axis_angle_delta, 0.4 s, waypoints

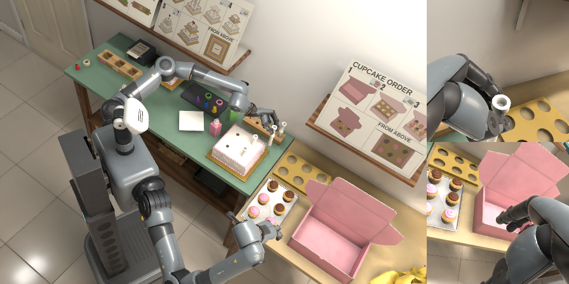R 329 -510 318, 0 0 -100, 100 0 0, 96, tips 17 -13 122, 29 106 123, 6 107 125, -18 107 121. L 713 -94 232, 16 -72 -67, -98 -21 -1, 10, tips 17 -32 124, 24 -58 125, 6 -60 125, -14 -42 56. Base. Camera -192 -824 1632, 36 46 -81, 86 -50 10

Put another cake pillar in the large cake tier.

right position: 0.0 0.1 0.0; rotation: -0.81 -0.59 0.02 0.1
left position: -5.1 11.8 9.1; rotation: 0.01 0.04 1.00 5.2; gripper: 0.0; thumb: 0.1 -1.1 -0.3; index: 0.0 0.5 -0.1; middle: 0.0 0.5 -0.2; ring: 0.0 0.0 0.0
base: 0.0 0.0 0.0
